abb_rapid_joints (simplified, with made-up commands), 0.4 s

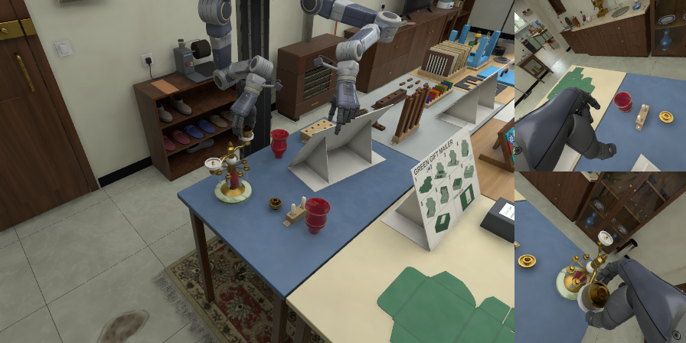R joints 50 -11 -71 116 -48 -99 65, 355 -192 243, 1 1 -100, 53 -85 0, 60, tips 15 9 124, 24 85 126, 6 84 126, -10 41 64, -22 39 56. L joints 33 78 -92 85 59 -53 49, 575 51 343, -4 -17 -98, -97 25 0, 48, tips 15 -4 124, 15 -89 125, 6 -44 74, -10 -40 66, -21 -40 59. Torso joints 786. Base. Camera 1410 -500 917, -74 25 -63, 32 95 0
T_ROB_R: MoveAbsJ [49.7,-11.3,-71.2,115.8,-47.5,-98.5,65.4], v10, fine, tool0;
T_ROB_R: g_MoveTo 60.0;
T_ROB_R: Set_thumb [14.9,9.4,124.3];
T_ROB_R: Set_index [23.8,84.7,125.7];
T_ROB_R: Set_middle [6.2,84.1,125.6];
T_ROB_R: Set_ring [-9.7,40.5,64.3];
T_ROB_R: Set_little [-21.6,39.4,56.0];
T_ROB_L: MoveAbsJ [33.0,78.0,-91.8,85.3,59.0,-53.1,49.0], v10, fine, tool0;
T_ROB_L: g_MoveTo 47.6;
T_ROB_L: Set_thumb [15.0,-3.7,124.2];
T_ROB_L: Set_index [14.8,-88.8,125.5];
T_ROB_L: Set_middle [6.1,-43.8,74.1];
T_ROB_L: Set_ring [-9.9,-40.0,65.8];
T_ROB_L: Set_little [-21.5,-39.5,59.2];
Set_torso [786.1];
Set_base [0.0,0.0,0.0];

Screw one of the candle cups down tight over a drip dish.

T_ROB_R: MoveAbsJ [40.6,-22.5,-49.5,123.3,-37.6,-76.3,32.0], v300, fine, tool0;
T_ROB_R: g_MoveTo 59.8;
T_ROB_R: Set_thumb [14.7,9.6,124.3];
T_ROB_R: Set_index [23.8,84.9,125.7];
T_ROB_R: Set_middle [6.5,84.1,125.8];
T_ROB_R: Set_ring [-9.8,40.6,65.6];
T_ROB_R: Set_little [-21.2,39.3,58.9];
T_ROB_L: MoveAbsJ [32.8,77.9,-91.9,85.3,58.9,-53.1,49.2], v10, fine, tool0;
T_ROB_L: g_MoveTo 48.1;
T_ROB_L: Set_thumb [15.0,-3.4,124.2];
T_ROB_L: Set_index [14.8,-89.4,125.5];
T_ROB_L: Set_middle [6.1,-43.7,73.3];
T_ROB_L: Set_ring [-9.9,-40.0,65.2];
T_ROB_L: Set_little [-21.2,-39.5,59.0];
Set_base [0.1,0.0,0.0];
